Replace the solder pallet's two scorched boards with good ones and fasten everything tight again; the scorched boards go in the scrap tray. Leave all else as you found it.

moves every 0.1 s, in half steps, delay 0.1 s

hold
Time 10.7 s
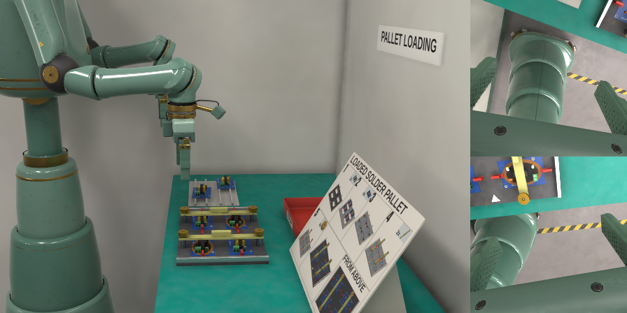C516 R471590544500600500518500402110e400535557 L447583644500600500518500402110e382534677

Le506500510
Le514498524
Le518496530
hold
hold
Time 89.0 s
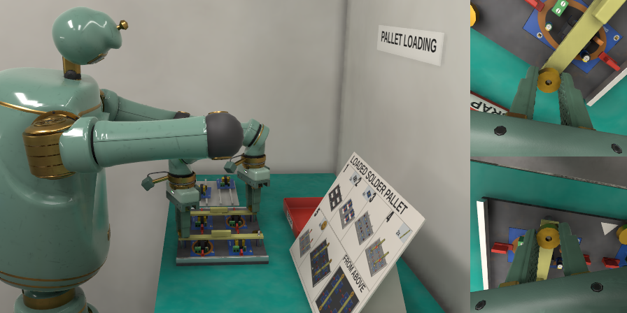C516 R470636558500600500455500589023e494556495 L515636601501600500455500589023e460587648

R498498498498388500500 L500498500498390500500
R498498498498388500500 L500498500498388500500
R498498498498388500500 L500498500500388500500
R498498498498390500500 L500498500500390500500
R498498498500390500500e492466514 L498498500500388500500
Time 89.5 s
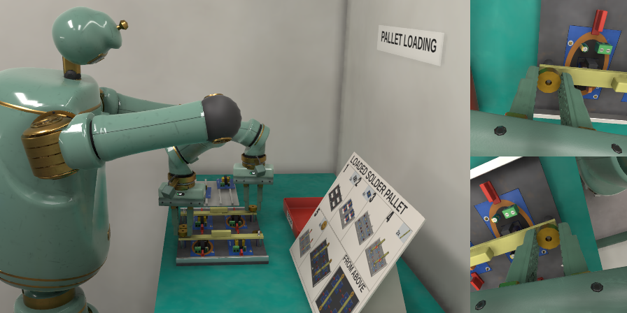C516 R470636558500600500400500495023e493548498 L515636601500600500400500496023e461581650

R498500498500388500500 L498498500498388500500
R498500498498388498500 L498498500498388500500
R500500498498388498500 L498498500500388500500
R500500498500388500500 L498498498500390500500
R500500498500388500500 L498498498500388500500
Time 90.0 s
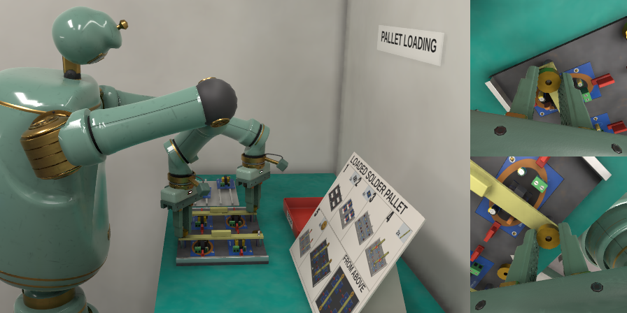C516 R470636558500600500454500411023e491541502 L515636601501600500454500411023e462576651

R498500498498390500500 L498498498500388500500
R498500498498388500500 L498498498498388500500
R498500498500388500500 L498498498498390500500
R498500498498388500500 L498498498498390500500
R498500498498390500500 L498498498498390500500
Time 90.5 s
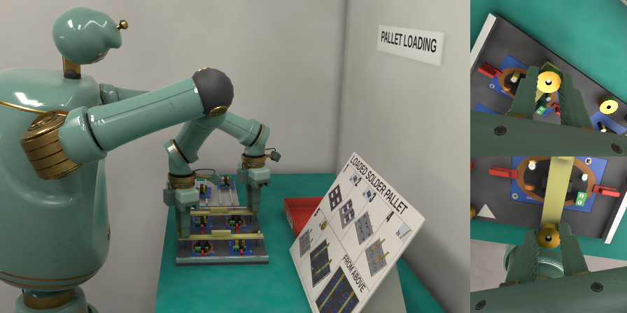C516 R470636558500600501545501411023e489536505 L515636601501600500545500411023e463570651

R498500498500390500500 L498498498498388500500
R498500498500396500500 L498498498498396500500
R500500498498434498500 L498498498498436500500
L498498498500476500500
hold
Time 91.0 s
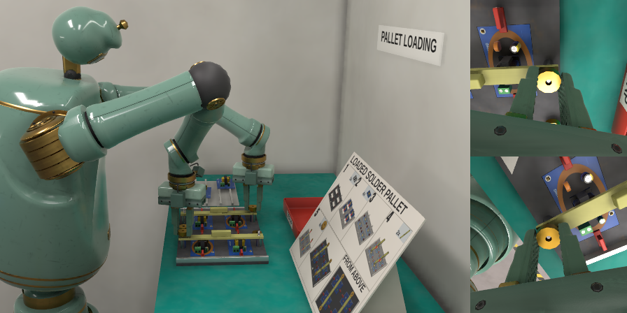C516 R470636558500600500598500481023e488533507 L515636601500600500598500481023e463565650

R498500498500500500500
hold
hold
R498500498500524500514 L498498498498524500515
R498500498500550500511 L498498498498552500511
R498500498500580500500 L500498500500580500500
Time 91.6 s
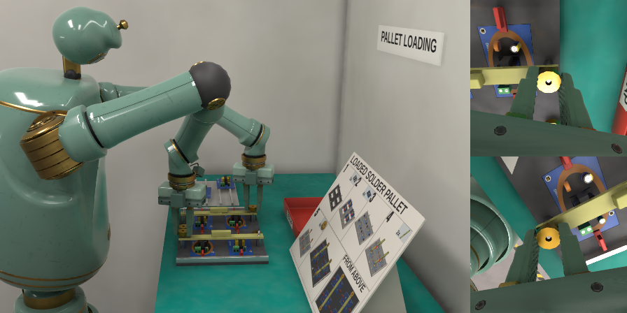C516 R470636558500600500597500475023e488533507 L515636601500600500597500475035e463565650

R500498500500602500500 L500500500502600500500
R500498500500608500500 L500500500500608500500
R500498500500610498500e504508496 L500498500500612500500e498512500
R498500500500612498500 L498498502500612498500e494526504
R498500500500612500500 L498500500500612498500
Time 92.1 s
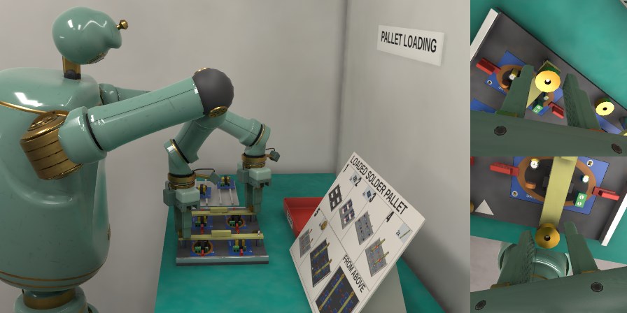C516 R470636558500600500550500413034e489536505 L515636601500600500550500413034e463570650

R500500500502612500500 L500502500502612500500
R500498500502612500500 L500498498502612500500
R498500500500612500500 L498498498500610500500
R498500500500610500500 L500498500500610500500
R500500500500612500500 L500500502500612500500
